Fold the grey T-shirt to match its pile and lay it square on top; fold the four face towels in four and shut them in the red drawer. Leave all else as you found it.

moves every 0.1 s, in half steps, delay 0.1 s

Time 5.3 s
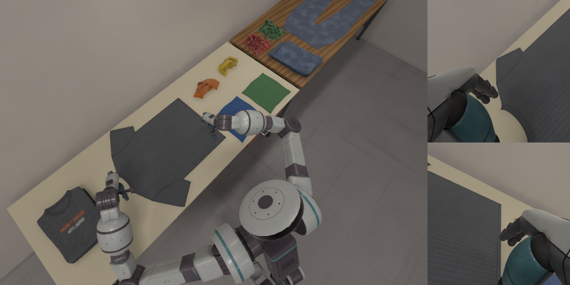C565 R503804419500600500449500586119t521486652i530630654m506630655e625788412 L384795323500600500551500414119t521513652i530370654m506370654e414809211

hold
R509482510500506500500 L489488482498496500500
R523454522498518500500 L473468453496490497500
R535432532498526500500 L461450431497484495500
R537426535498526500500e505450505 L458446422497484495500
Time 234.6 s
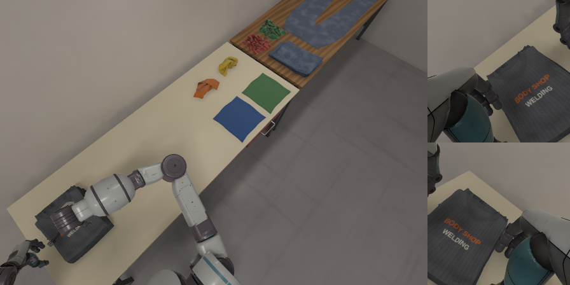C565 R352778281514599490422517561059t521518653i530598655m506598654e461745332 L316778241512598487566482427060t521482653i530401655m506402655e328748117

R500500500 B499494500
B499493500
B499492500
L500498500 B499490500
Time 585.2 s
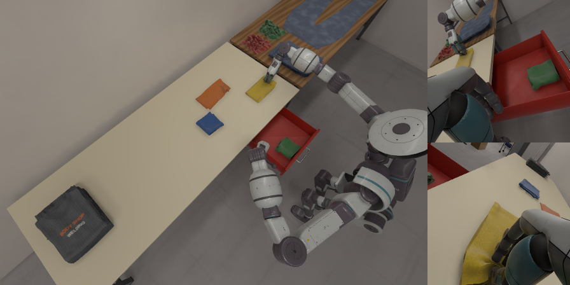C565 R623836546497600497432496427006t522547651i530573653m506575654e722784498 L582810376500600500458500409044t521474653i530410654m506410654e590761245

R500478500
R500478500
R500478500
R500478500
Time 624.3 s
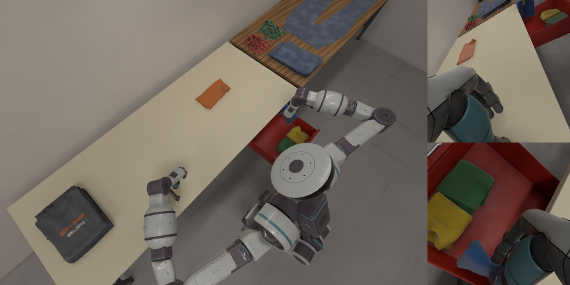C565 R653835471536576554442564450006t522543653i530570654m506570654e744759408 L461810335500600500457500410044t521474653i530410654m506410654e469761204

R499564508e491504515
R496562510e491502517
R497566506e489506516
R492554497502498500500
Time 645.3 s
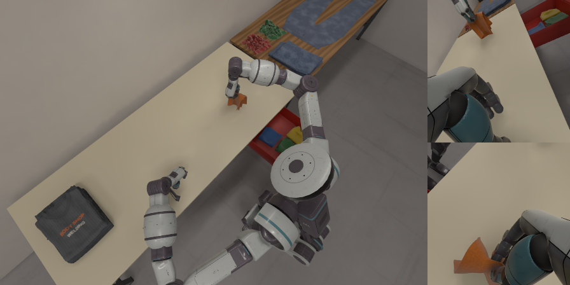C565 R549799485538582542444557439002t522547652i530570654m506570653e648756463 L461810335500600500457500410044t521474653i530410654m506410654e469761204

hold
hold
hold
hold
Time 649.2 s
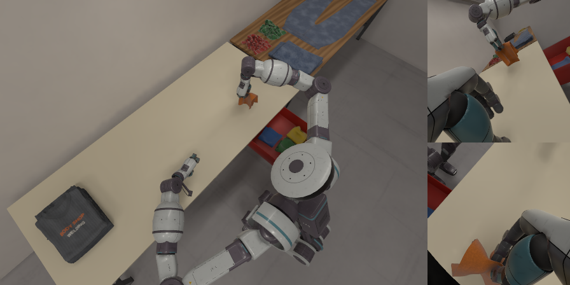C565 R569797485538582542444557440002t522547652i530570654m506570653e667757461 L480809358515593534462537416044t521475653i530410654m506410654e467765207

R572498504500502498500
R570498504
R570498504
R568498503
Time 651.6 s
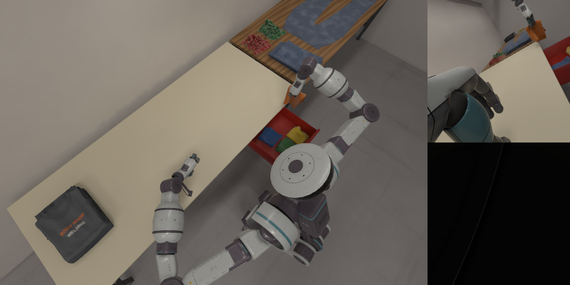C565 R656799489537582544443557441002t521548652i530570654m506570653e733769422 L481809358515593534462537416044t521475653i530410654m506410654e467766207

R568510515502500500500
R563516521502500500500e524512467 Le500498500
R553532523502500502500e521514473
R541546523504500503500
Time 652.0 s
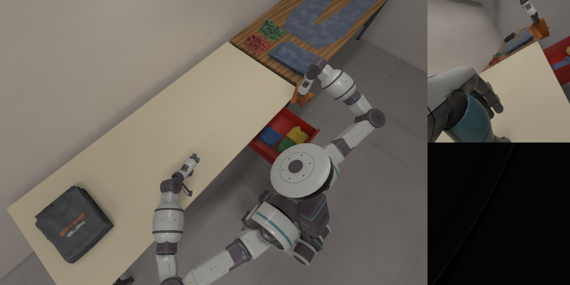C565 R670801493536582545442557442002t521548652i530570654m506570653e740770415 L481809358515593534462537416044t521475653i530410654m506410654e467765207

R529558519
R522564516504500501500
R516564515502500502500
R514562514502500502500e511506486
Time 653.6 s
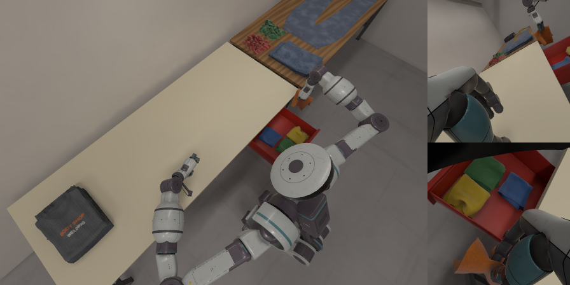C565 R679821499534582547441557443002t521548652i530570654m506570653e744772408 L480809358515593534462537416044t521475653i530410654m506410654e467765207

hold
hold
hold
hold
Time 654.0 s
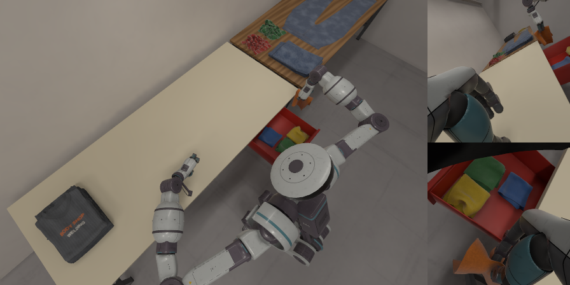C565 R679821499534582547441557443002t521548652i530570654m506570653e744772408 L481809358515593534462537416044t521475653i530410654m506410654e467765207

hold
hold
hold
hold
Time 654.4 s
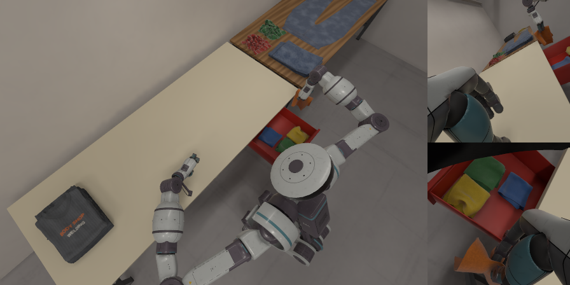C565 R679821499534582547441557443002t521548652i530570654m506570653e744772408 L480809358515593534462537416044t521475653i530410654m506410654e467765207

hold
hold
hold
hold
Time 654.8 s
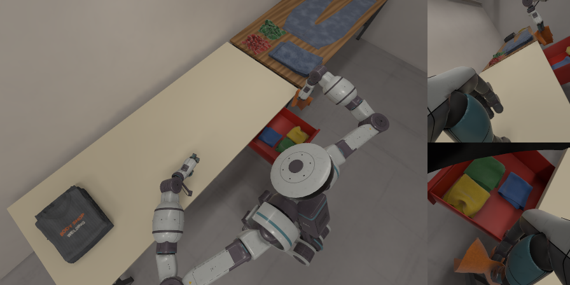C565 R679821499534582547441557443002t521548652i530570654m506570653e744772408 L480809358515593534462537416044t521475653i530410654m506410654e467765207

hold
hold
hold
hold
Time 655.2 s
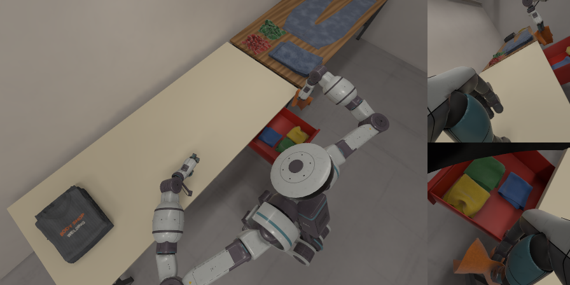C565 R679821499534582547441557443002t521548652i530570654m506570653e744772408 L480809358515593534462537416044t521475653i530410654m506410654e467765207

hold
hold
hold
hold
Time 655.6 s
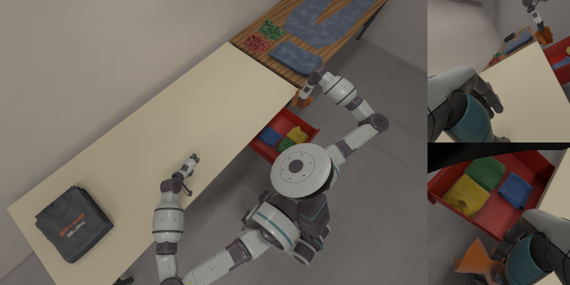C565 R679821499534582547441557443002t521548652i530570654m506570653e744772408 L480809358515593534462537416044t521475653i530410654m506410654e467765207

hold
R500516498502500498500
R499534496
R497544493502500498500
R497544493505500497500
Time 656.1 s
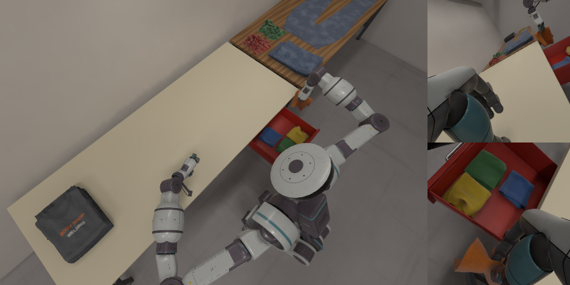C565 R679824498534581548441558444002t521548652i530570654m506570653e744772408 L480809358515593534462537416044t521475653i530410654m506410654e467765207

R496542489505500497500e503502494
R492540487505500497500e503504494
R487536484505500497500e505504493
R483534479505500497500e500500498
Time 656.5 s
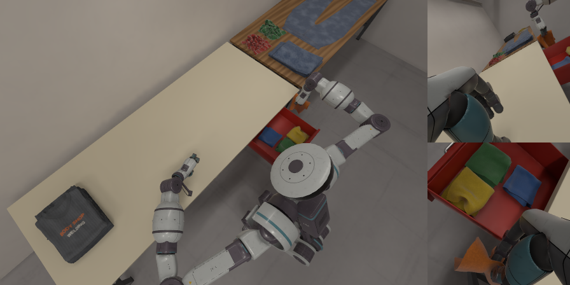C565 R678833496536579550442561446002t521548652i530570654m506570653e745772406 L481809358515593534462537416044t521475653i530410654m506410654e467765207

R478528474503500496500e500500500
R476524472503500496500
R472518471
R470516471502500498500
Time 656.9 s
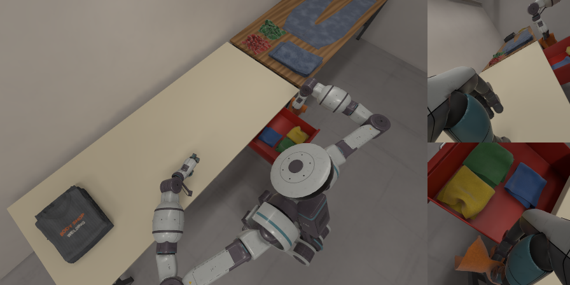C565 R674839492539576552444564447002t521548652i530570654m506570653e745772406 L481809358515593534462537416044t521475653i530410654m506410654e467765207

R470516471502500498500
R470518473502500498500
R472520473502500498500e497502506
R472520473e497504506
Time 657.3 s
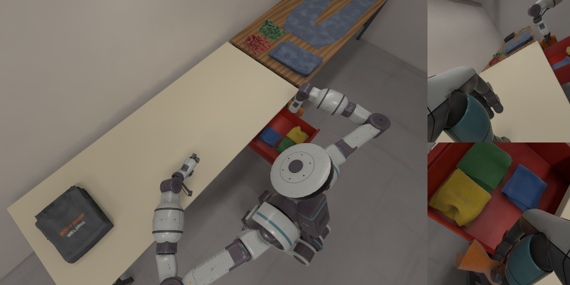C565 R668842486540575553445566449002t521548652i530570654m506570653e745771407 L480809358515593534462537416044t521475653i530410654m506410654e467765207

R472520475e494502509
R472522475500500500500e492502513
R472524475
R474524475
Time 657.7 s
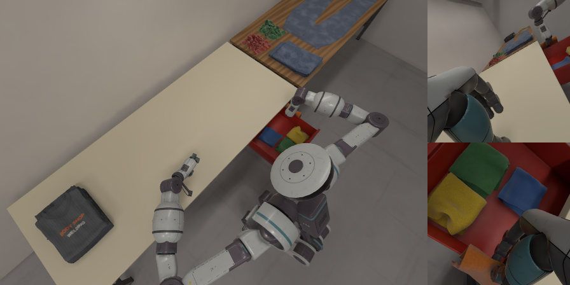C565 R662846480541574554445567449002t521548652i530570654m506570653e743771409 L480809358515593534462537416044t521475653i530410654m506410654e467765207

R474524473
R476522476
R484514485
R493506495
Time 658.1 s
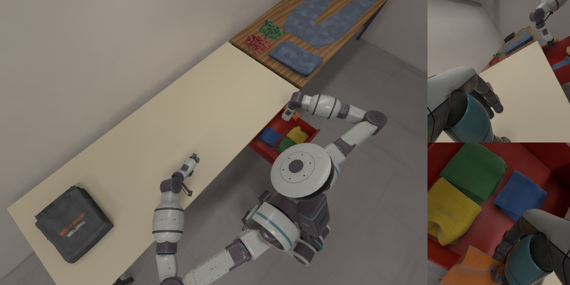C565 R657851475541574554445567449002t521548652i530570654m506570653e742771412 L480809358515593534462537416044t521475653i530410654m506410654e467764207

hold
hold
hold
hold
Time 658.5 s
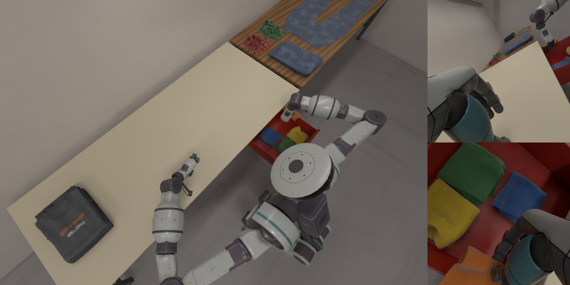C565 R656852475540574554445567449002t521548652i530570654m506570653e741770412 L481809358515593534462537416044t521475653i530410654m506410654e467764207

hold
hold
hold
hold
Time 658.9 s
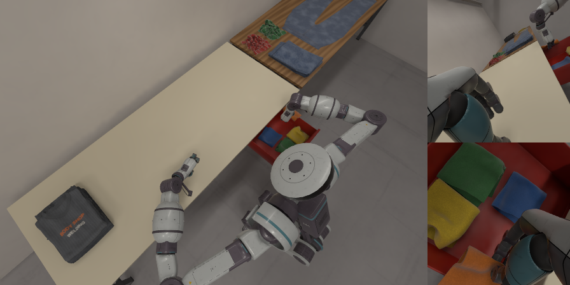C565 R656852475540574554445567449002t521548652i530570654m506570653e742770412 L480809358515593534462537416044t521475653i530410654m506410654e467764207

hold
R495510495
R489520490
R486524486
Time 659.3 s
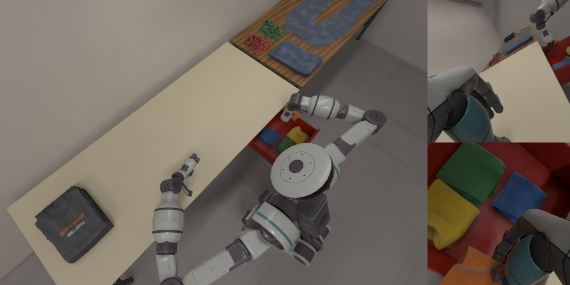C565 R655853474540574554445566449002t521548652i530570654m506570653e741770412 L481809358515593534462537416044t521475653i530410654m506410654e467764207

R484524487
R484524487
R486526486
R488526486e492506511
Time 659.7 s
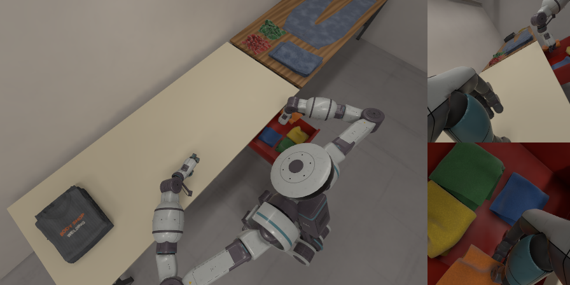C565 R652858471540574554445567449002t521548652i530570654m506570653e739770415 L480809358515593534462537416044t521475653i530410654m506410654e467764207

R488526488
R486524489498500502500
R486526487
R488526488498500502500
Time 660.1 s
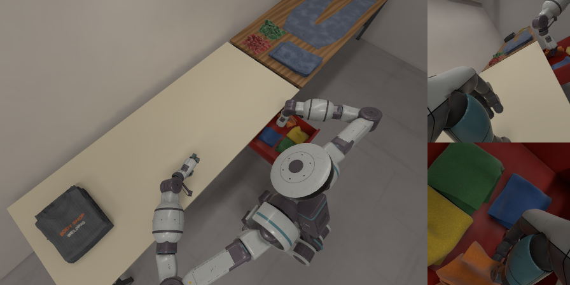C565 R649864469540575553445566449002t521548652i530570654m506570653e738770417 L481809358515593534462537416044t521475653i530410654m506410654e467765207

R490526488
R488524490497500504500
R486526487
R486524487495498507500
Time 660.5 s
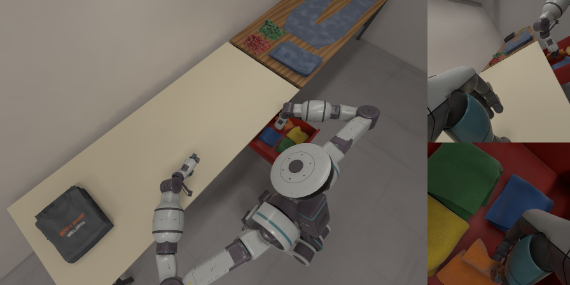C565 R647869466539576552444565448002t521548652i530570654m506570653e736770420 L481809358515593534462537416044t521475653i530410654m506410654e467765207

R486522487492498509500
R486520487490498511500
R486520487490498509500
R486520487490500509500
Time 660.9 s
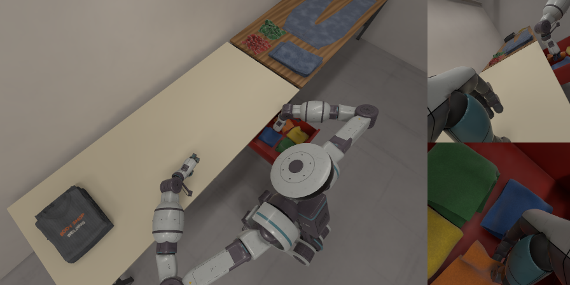C565 R644874463534581548441558444001t521548652i530570654m506570653e734770421 L481809358515593534462537416044t521475653i530410654m506410654e467765207

R486520487490500509500
R491512490
R497504495
hold
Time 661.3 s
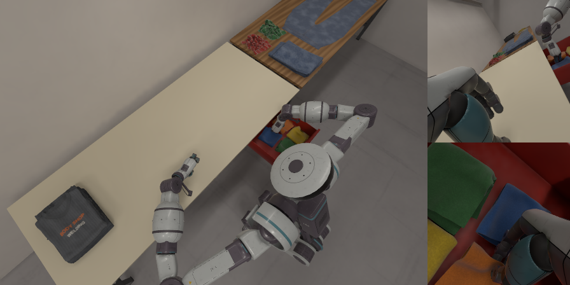C565 R641877461531584544439553441001t521548652i530571654m506570653e733770423 L480809358515593534462537416044t521475653i530410654m506410654e467765207

R500500500
R500500500498500502500
R500504500495498505500e503506494
R498508498490498509500
R498510498488498510500i500493498
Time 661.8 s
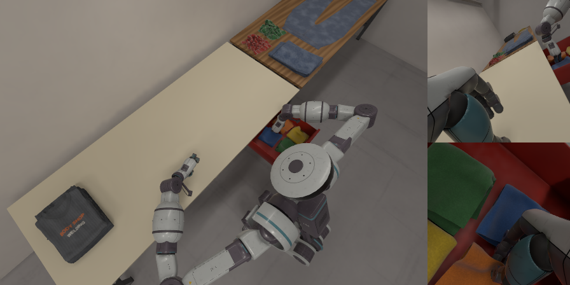C565 R641877461529585543439551440001t521548652i530571654m506570653e734770422 L480809358515593534462537416044t521475653i530410654m506410654e467765207

R498508500488498512500
R500510500488498512500
R500508498488500510500
R498506500493500507500
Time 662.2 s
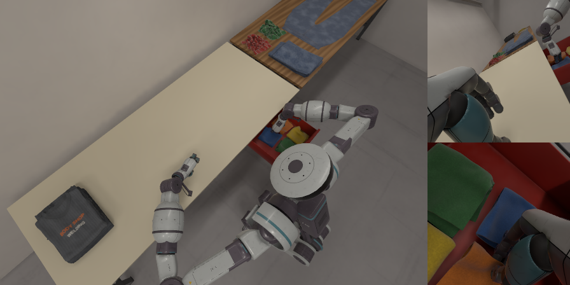C565 R641879460522591536436541435001t521548652i530571654m506570653e735770421 L481809358515593534462537416044t521475653i530410654m506410654e467765207

hold
hold
hold
R502500500t501507498i500494498m500499500
R504500503t501503499i500497499m500501500
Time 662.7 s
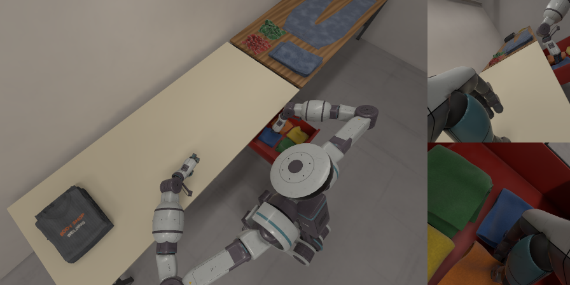C565 R640880460519592533435537434001t521548652i530571654m506570653e735770421 L480809358515593534462537416044t521475653i530410654m506410654e467765207

R503498505t500494501i500504500m500506501
R505498505t500495501i500502500m500503501
R505496505t500491501i500506500m500506500
R505494505t500494500i500502500m500502500
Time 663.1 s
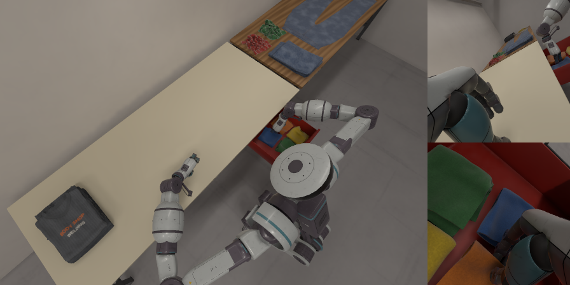C565 R641880461519592533435537434009t521544653i530573654m506574655e735770420 L480809358515593534462537416044t521475653i530410654m506410654e467765207

R500478500t500493500i500505500m500504500
R495462493t500494500i500506500m500506500e512504488
R494452489502500498500t500492500i500509500m500509500e513504484
R498452489t500492500i500509500m500509500e515504484
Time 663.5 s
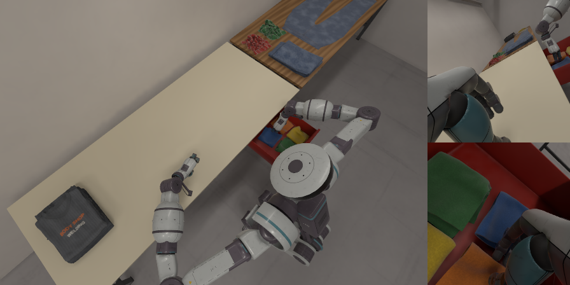C565 R641874460519592533435537434024t521535653i530580654m506580654e737770419 L480809358515593534462537416044t521475653i530410654m506410654e467765207

R502452488503500496500e513502482
R504452488503500496500
R504452490503500496500t500499500
R503452492503502496500
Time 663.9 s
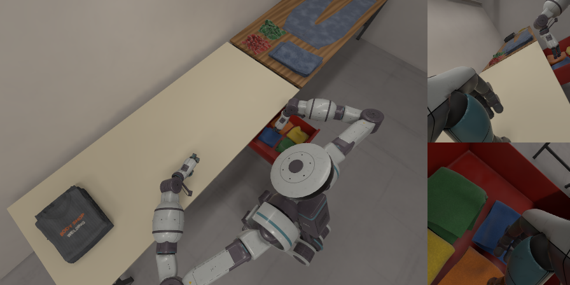C565 R641864458521591535436540435038t521529653i530587654m506587654e740771415 L481809358515593534462537416044t521475653i530410654m506410654e467765207

R503452494503502496500
R502450498503500496500e503504492
R504450503501500496500e503506494
R507452505501500496500e503506494
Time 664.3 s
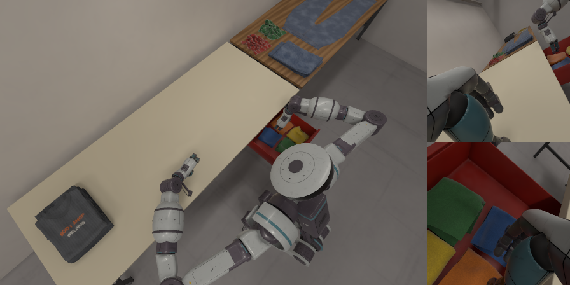C565 R642854458523590537436543436038t521529653i530587654m506587654e742771412 L480809358515593534462537416044t521475653i530410654m506410654e467765207

R509452508501500496500
R511454508
R515454509501500496500
R516456511
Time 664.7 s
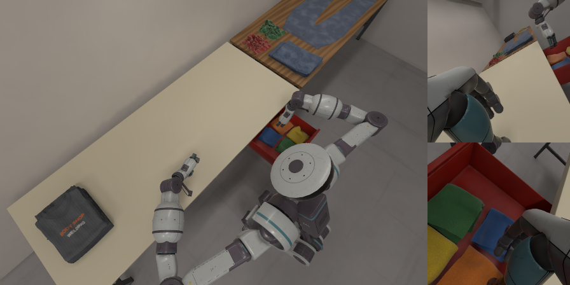C565 R644844459525589537437544436038t521529653i530587654m506587654e743771410 L480809358515593534462537416044t521475653i530410654m506410654e467765207

R518456511501502496500
R518456513501502496500e503508496
R520458513
R520460513501500496500
